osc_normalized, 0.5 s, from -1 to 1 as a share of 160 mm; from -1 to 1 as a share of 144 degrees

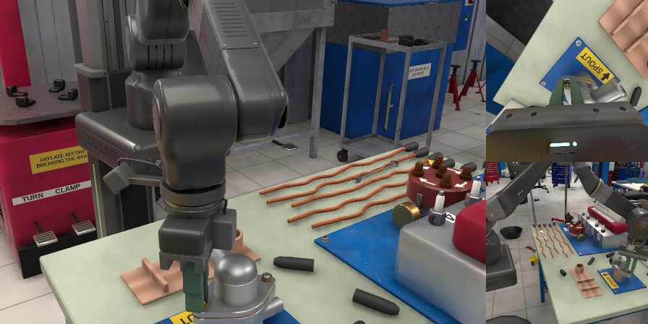R 614 -303 90, 0 0 -100, -64 77 0, 11. Camera 1006 -579 465, -69 61 -39, 66 75 1

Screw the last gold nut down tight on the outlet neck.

[-0.001, 0.006, 0.000, 0.000, 0.001, -0.087, 0.52]
